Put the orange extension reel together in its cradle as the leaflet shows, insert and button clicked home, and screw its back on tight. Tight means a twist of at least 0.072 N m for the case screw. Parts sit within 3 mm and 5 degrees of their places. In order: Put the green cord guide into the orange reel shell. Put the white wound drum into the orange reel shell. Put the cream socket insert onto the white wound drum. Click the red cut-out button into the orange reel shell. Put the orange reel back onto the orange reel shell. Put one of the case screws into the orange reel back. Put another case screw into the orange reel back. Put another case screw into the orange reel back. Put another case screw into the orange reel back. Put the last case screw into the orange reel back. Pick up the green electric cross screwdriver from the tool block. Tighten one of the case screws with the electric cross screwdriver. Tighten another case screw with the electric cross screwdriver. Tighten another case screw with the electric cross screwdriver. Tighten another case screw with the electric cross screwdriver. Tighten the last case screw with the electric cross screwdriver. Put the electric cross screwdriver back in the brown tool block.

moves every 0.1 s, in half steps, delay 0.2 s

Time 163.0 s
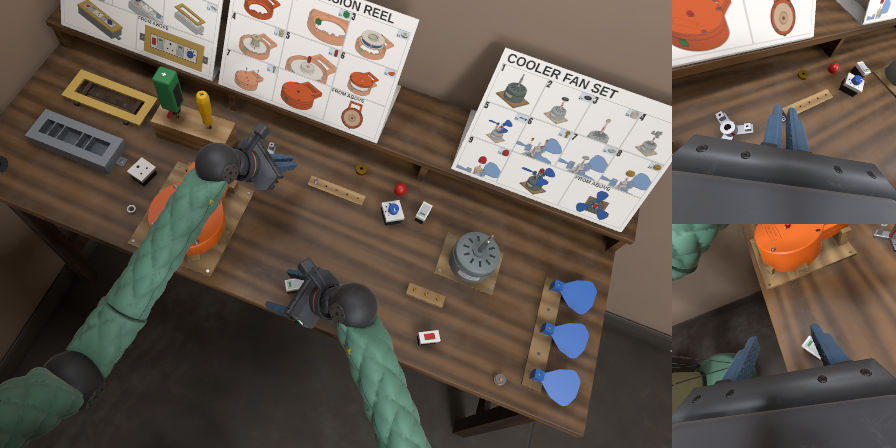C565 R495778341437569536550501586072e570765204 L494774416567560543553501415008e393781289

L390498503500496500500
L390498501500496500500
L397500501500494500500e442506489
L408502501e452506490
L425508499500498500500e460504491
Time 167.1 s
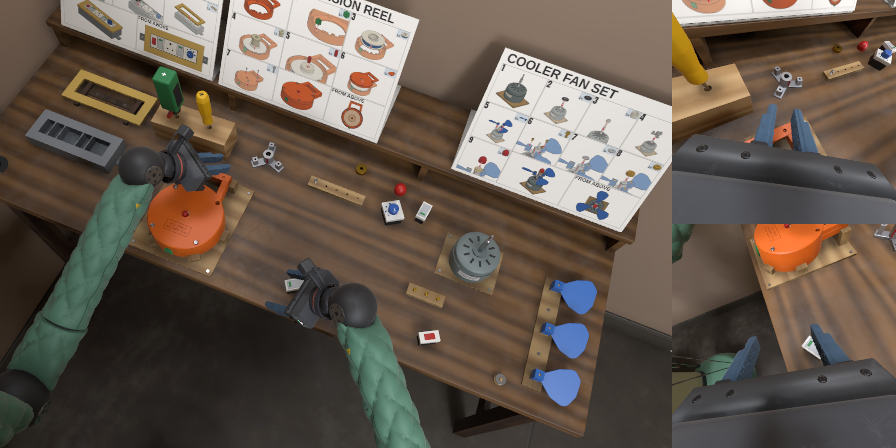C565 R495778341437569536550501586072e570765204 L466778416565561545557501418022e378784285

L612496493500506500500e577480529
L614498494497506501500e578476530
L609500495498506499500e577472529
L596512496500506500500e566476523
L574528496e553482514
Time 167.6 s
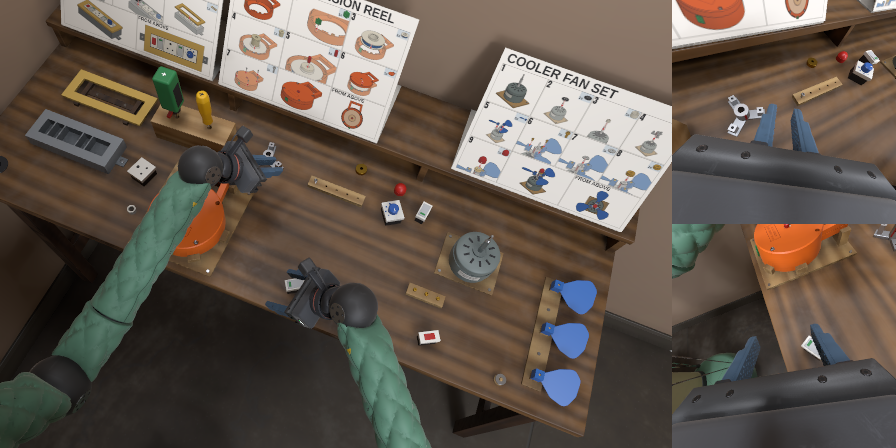C565 R495778341437569536550501586072e570765204 L496778415567562541552500414022e397780291

L548532497
L524526498
L509514499
hold
hold
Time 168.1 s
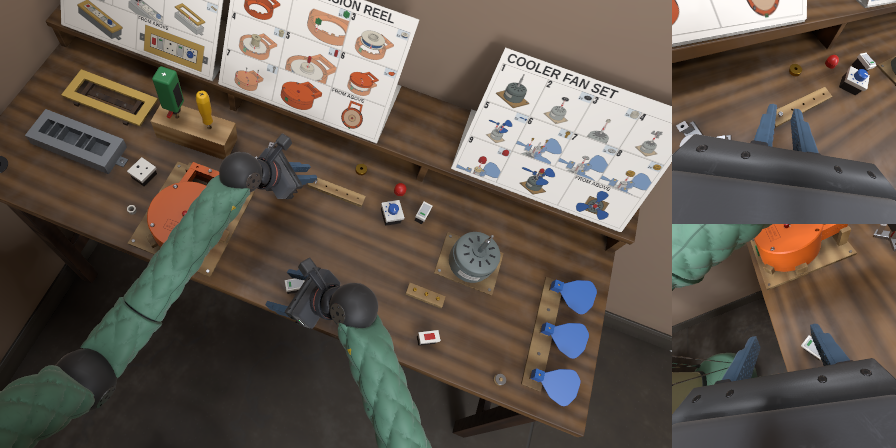C565 R495778341437569536550501586072e570765204 L511785415568562539550500413022e404778291

hold
hold
hold
L496496500
hold
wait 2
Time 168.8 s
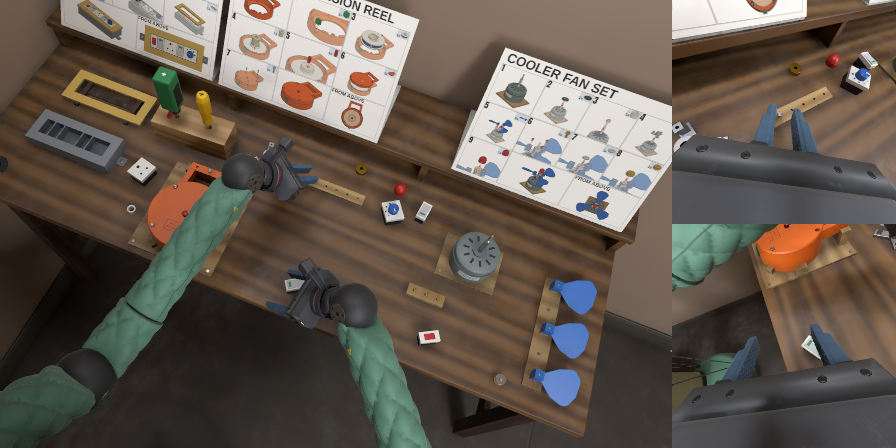C565 R495778341437569536550501586072e570765204 L511785415568562539550500413022e404778291

L510506506
L521516512
L521528512
L512534507
L504532501
L498518499
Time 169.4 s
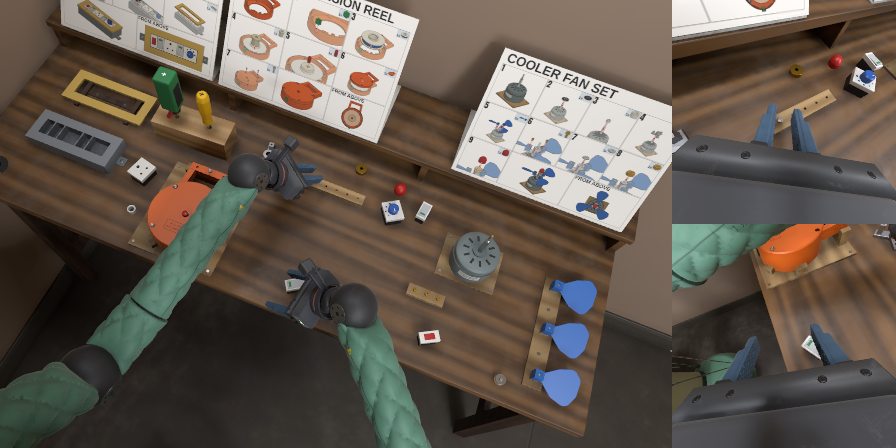C565 R495778341437569536550501586072e570765204 L515790418568562539550500413022e406777293

hold
L496500499
L498498499500500500478
hold
hold
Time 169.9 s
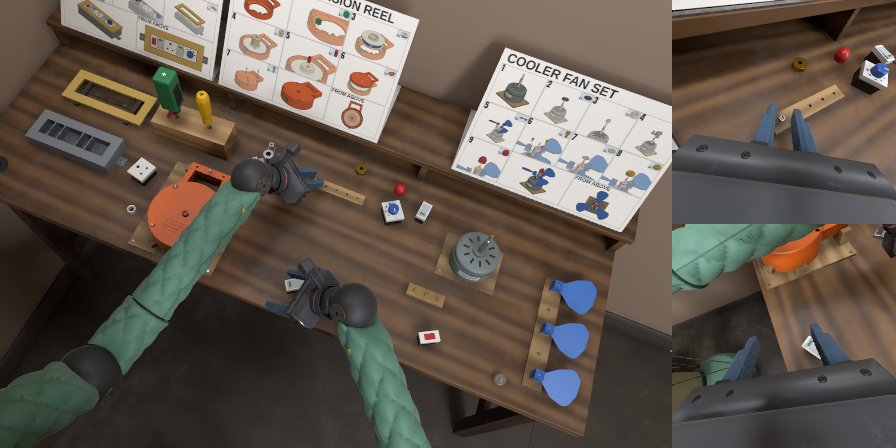C565 R495778341437569536550501586072e570765204 L515794418568562539550500413022e406777293

hold
hold
hold
L498488499e514492508
L498476499
L498448499
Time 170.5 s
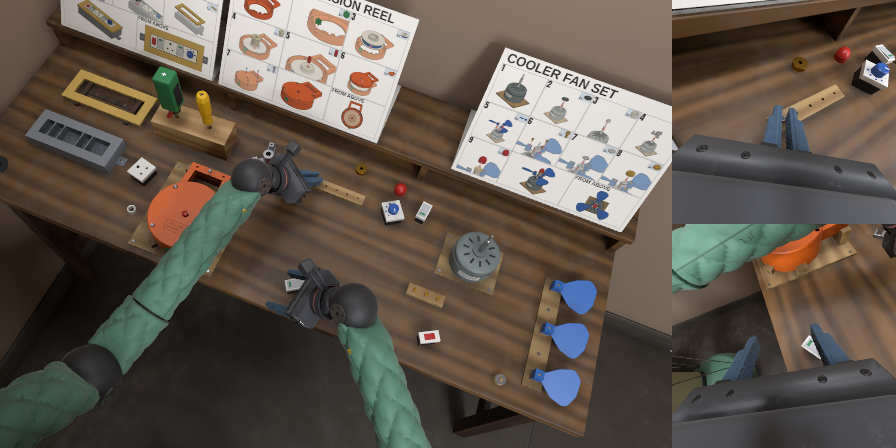C565 R495778341437569536550501586072e570765204 L516794418568562539550500413008e407777293

L493422497
L474412490e497494514
L452420480e484504502
L426450470e460516487
L407478462e441524475
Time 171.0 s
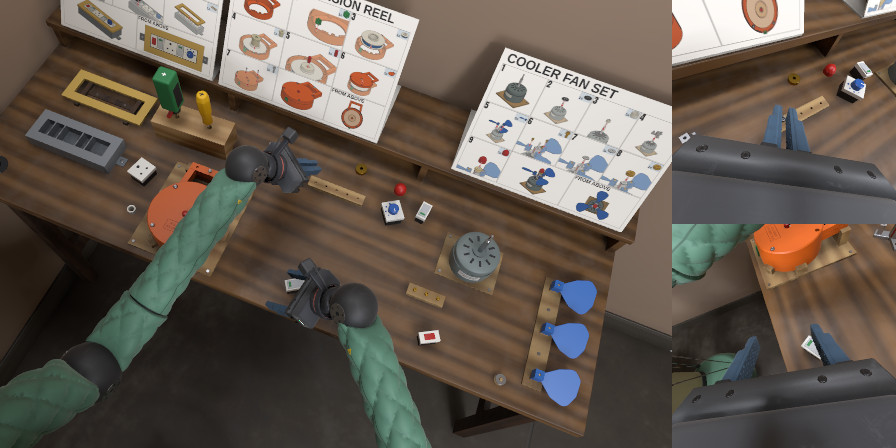C565 R495778341437569536550501586072e570765204 L511777416568562540550501413008e405777293

L395496460e431530467
L396498458e429528467
L395500460e429524467
L395500460e428522464
L398500459e428518464
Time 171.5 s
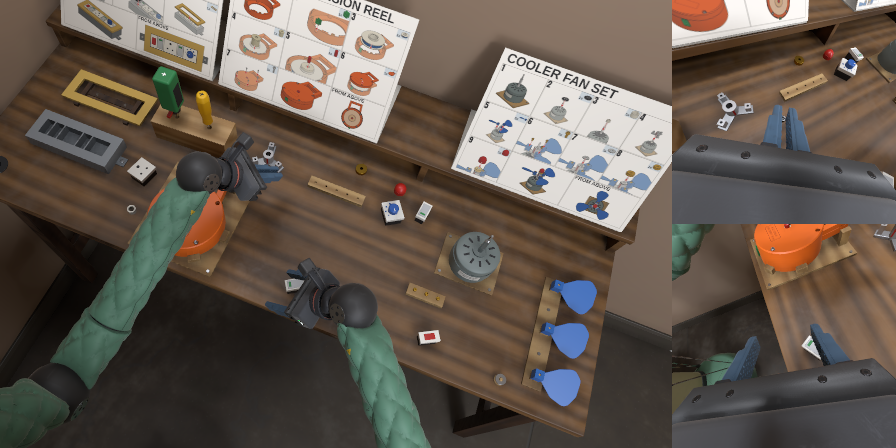C565 R495778341437569536550501586072e570765204 L486774406568562540550501413008e386785283

L400500460e428516464
L411504464e436512467
L422510470e447510471
L448516480
L470518489
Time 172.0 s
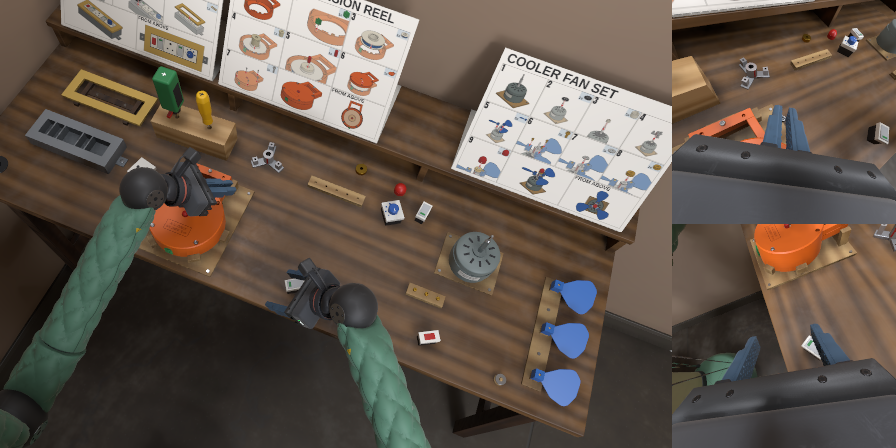C565 R495778341437569536550500586072e570765204 L463775396568562539550500413008e368789273

L488514493
hold
hold
hold
hold
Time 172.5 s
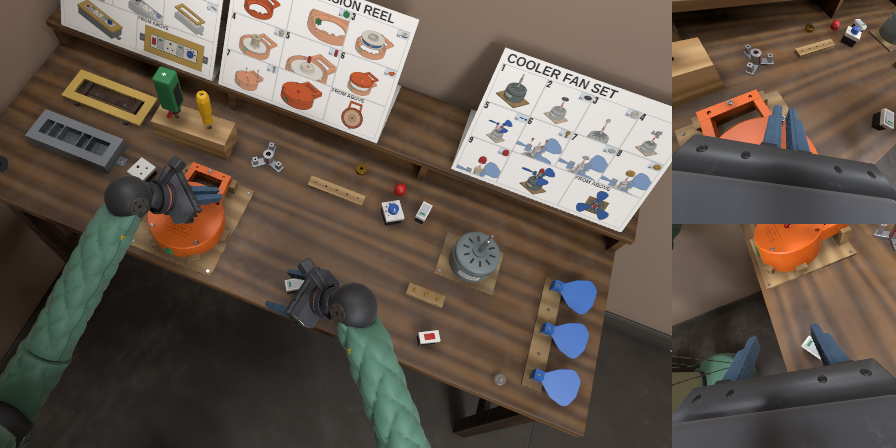C565 R495778341437569536550501586072e570765204 L459778395568562539550500413008e365790270

hold
L501496498
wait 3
L496506499
L496516499
L496522499
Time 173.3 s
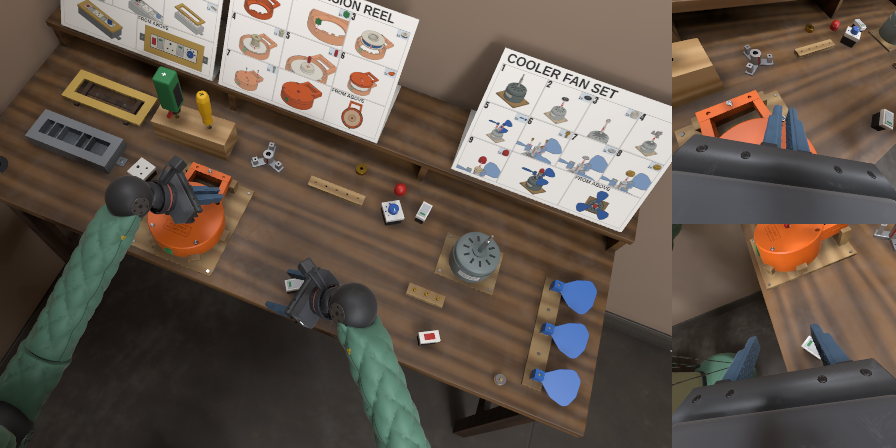C565 R495778341437569536550501586072e570765204 L459779395568562539550500413008e365790270

L498520499
L499518497
L499516497
hold
L498500499500500500511
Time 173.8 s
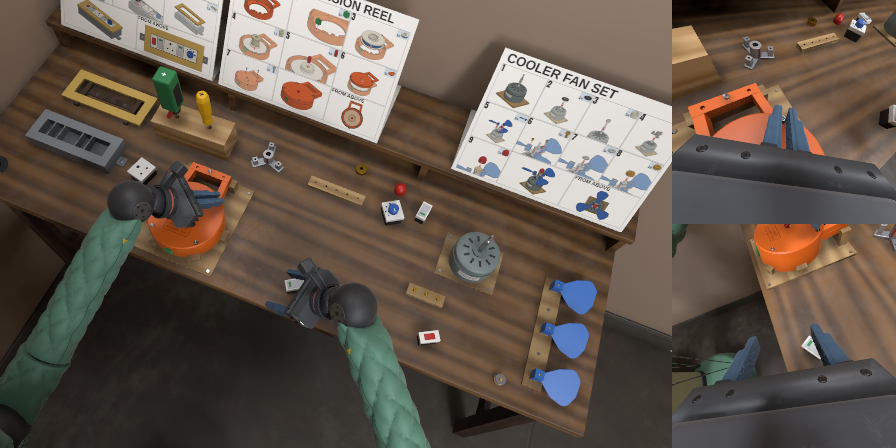C565 R495778341437569536550501586072e570765204 L459784395568562539550500413008e364790268

hold
hold
hold
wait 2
L499498497
hold
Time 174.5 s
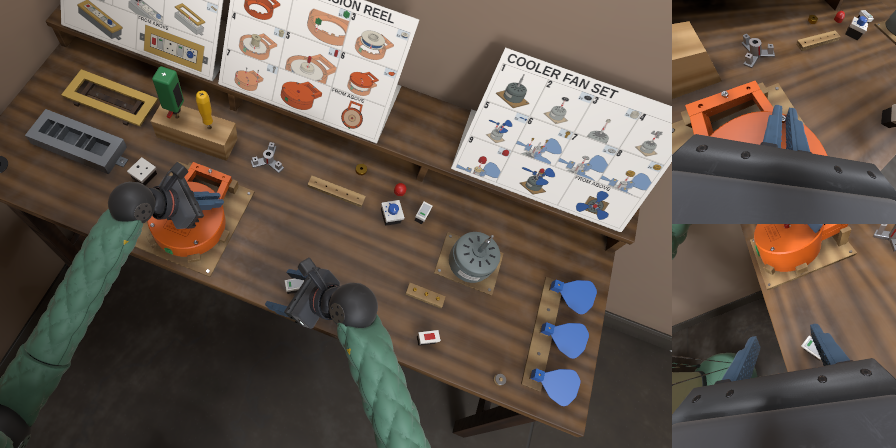C565 R495778341437569536550501586072e570765204 L459785395568562539550500413019e364790268

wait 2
L498470499e514496514
L498438499e516492525
L498408499e515488540
L497390503499498502500e515484555
L494382510497496503500e519476567
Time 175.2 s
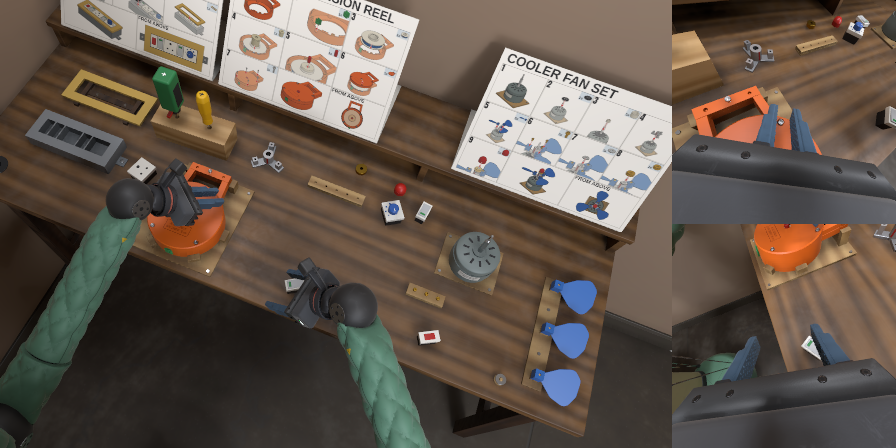C565 R495778341437569536550501586072e570765204 L459777395568562539550500413019e366789271

L489380517494494504540e523470579
L483388528488490508540e527462592
L477396538484486513540e531454604
L470412551481482516540e504438617
L466434560476478519528e458418632
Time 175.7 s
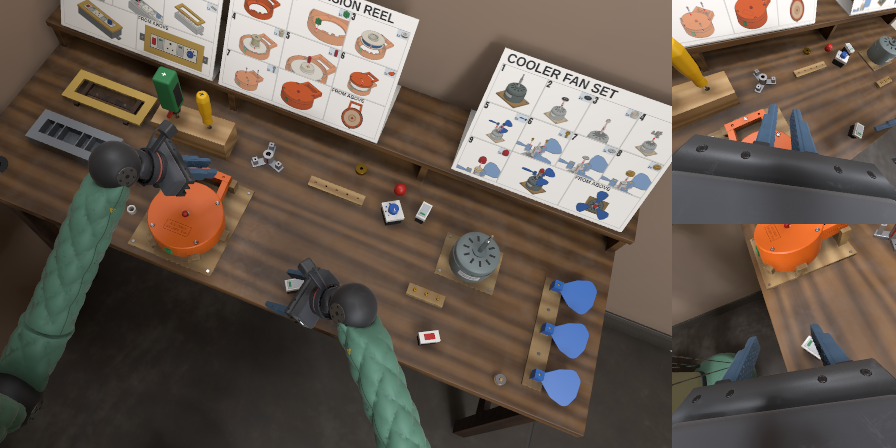C565 R495778341437569536550501586072e570765204 L456748400562568539555498417033e371782291

L460454566473476520500e434406633
L457472567475474520500e435402619
L458488565475476520500e446404602
L461494564475476520500e455402594
L461498562473476520500e464400589
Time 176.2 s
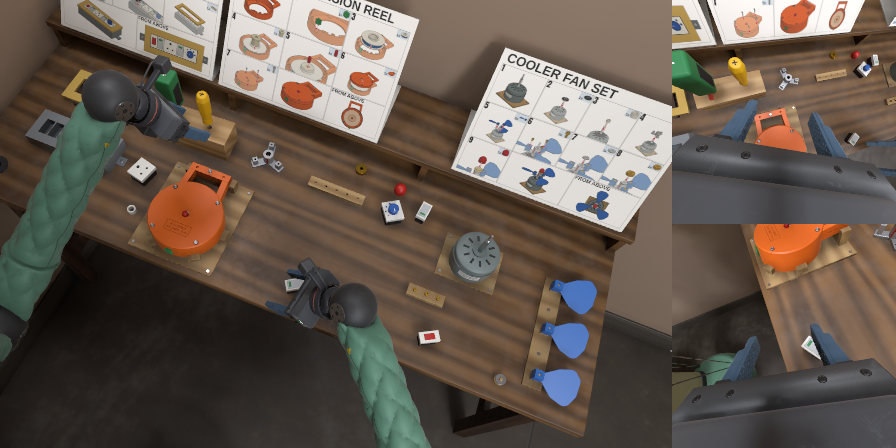C565 R495778341437569536550501586072e570765204 L448736416542584534572492431072e357760321

L461498562473474520500e475400582
L461496562475476520500e483398577
L462498560475476520500e494396573
L462498560475476520500e506396569
L465496559475476520500e517398562
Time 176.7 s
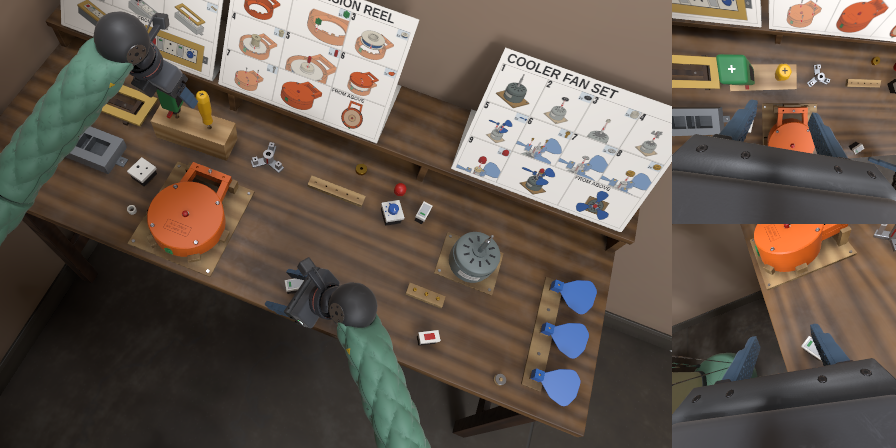C565 R495778341437569536550501586072e570765204 L438737433519596519586493450072e348734341

L466498556478478519500e523400558
L471500549481482516500e526410549
L478510536489488511500e521434534
L487516523496494505500e519466518
L495512509500498500500
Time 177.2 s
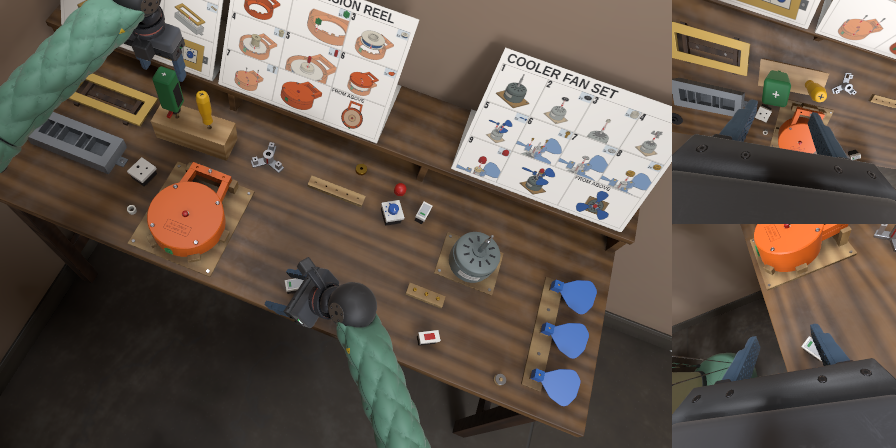C565 R495778341437569536550501586072e570765203 L429738448501600501595499468072e349712353

hold
L501496496
hold
hold
hold
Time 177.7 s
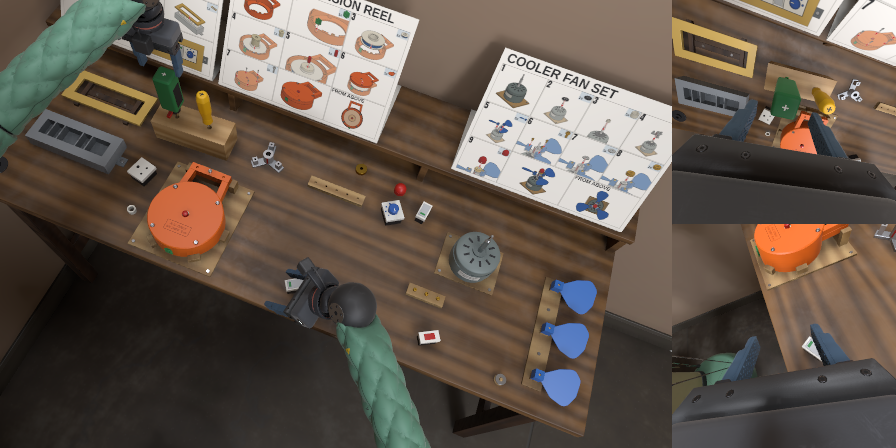C565 R495778341437569536550500586072e570765203 L427740450500600500595500470072e349711353

L503496497
hold
L504494495
hold
L501496496
hold
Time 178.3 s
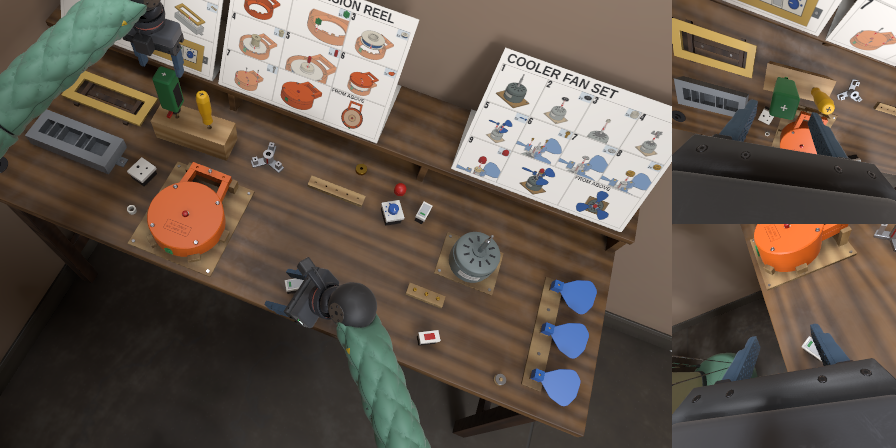C565 R495778341437569536550501586072e570765203 L428740450500600500595500470072e349711353

L501508496
L501528496500502500500
L500552496
L500566496
L501566496
L501560498
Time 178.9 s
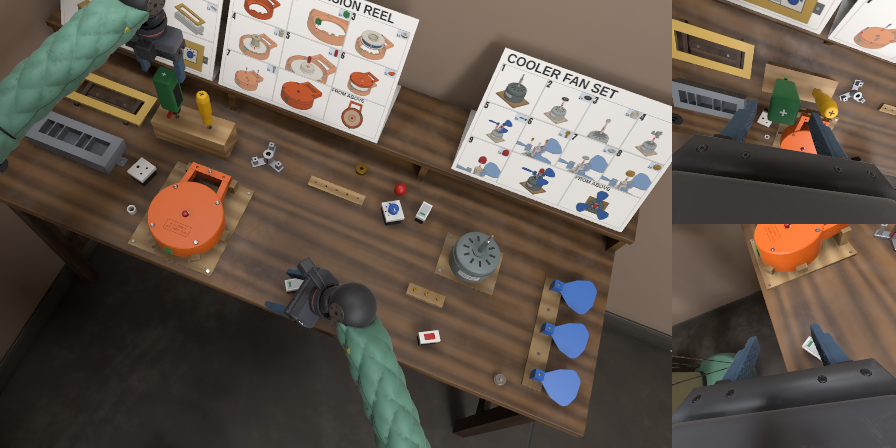C565 R495778341437569536550501586072e570765203 L428748450500600500595500469072e349714352

L500550496
L500532496
L501514496
L501504498
hold
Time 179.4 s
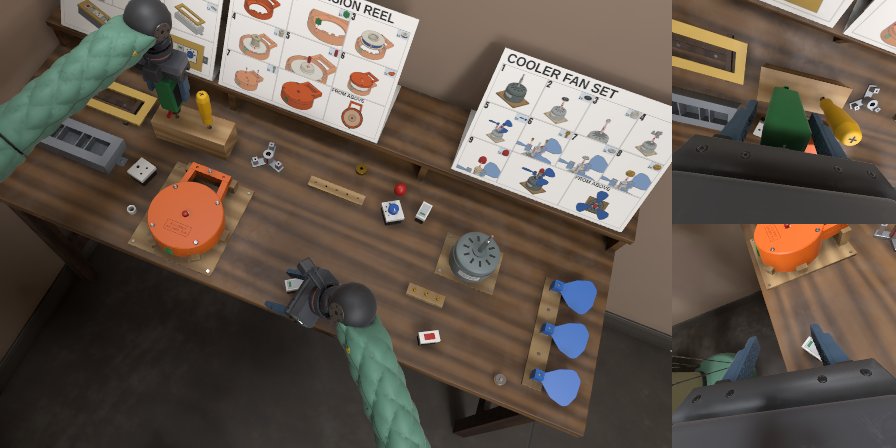C565 R495778341437569536550501586072e570765203 L428762450500600500595500469072e350718350

hold
L501496496500500500460
L501496496500500500460
L501496496500500500460
L501496498500500500460
L501496498500500500460
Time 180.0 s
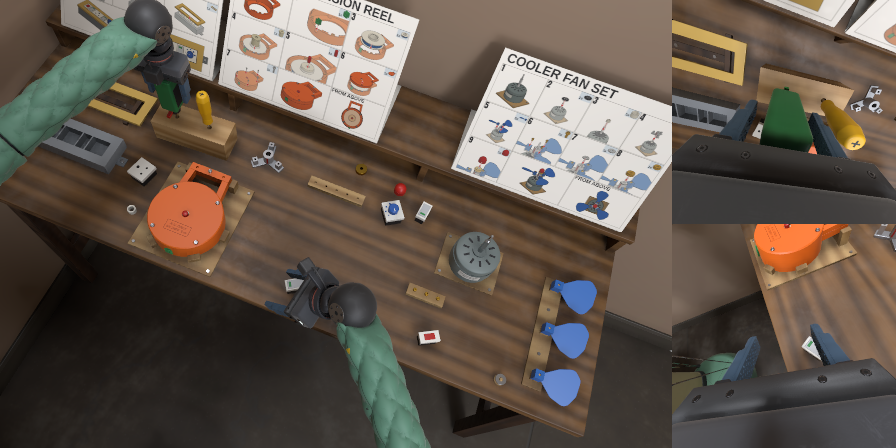C565 R495778341437569536550501586072e570765203 L428762450500600500595500469053e350718350

L501496498502500501490
L501496496502500501490
L500496496500500500490
L499496497500500500500
hold
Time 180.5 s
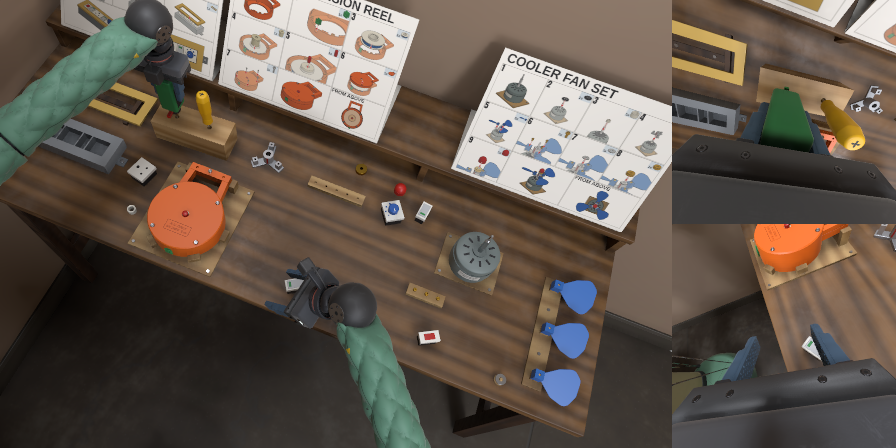C565 R495778341437569536550501586072e570765203 L428762450500600500595500469042e350718350

hold
L501496496
hold
hold
hold
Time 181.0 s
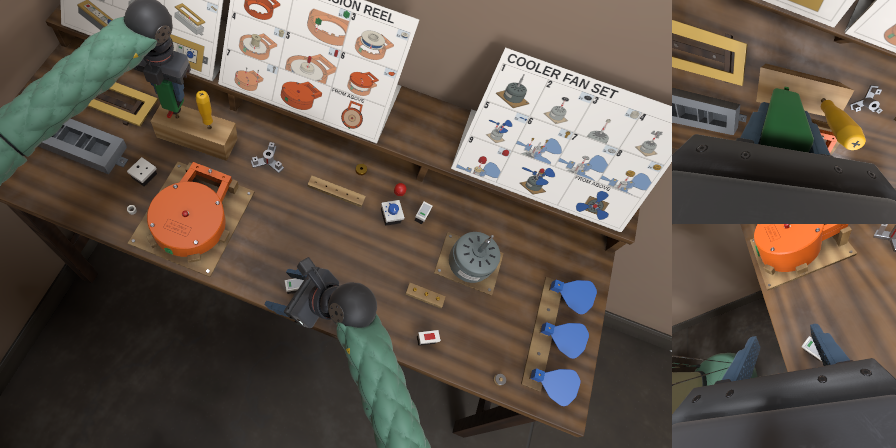C565 R495778341437569536550501586072e570765203 L428762450500600500595500469042e350718350

hold
hold
L499496497
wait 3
L500480496
L500462496e522492509
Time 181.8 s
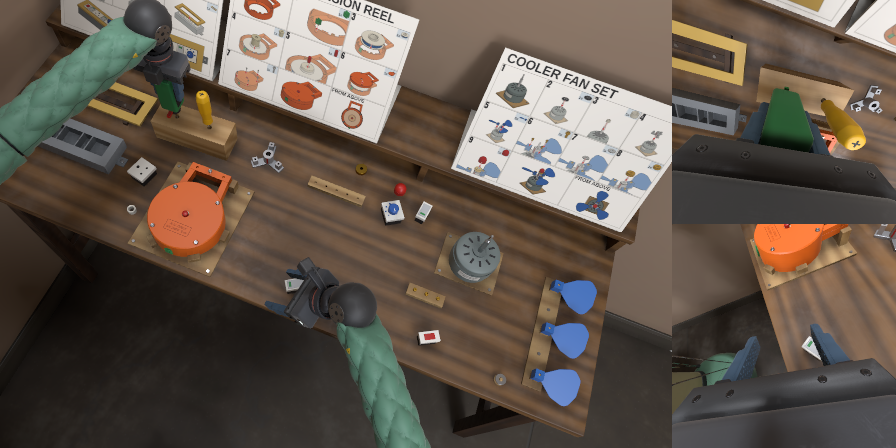C565 R495778341437569536550501586072e570765203 L428762450500600500595500469042e350718350

L501438498
L501426496
L501414496
L502414494500502500500
L505424476500510500500
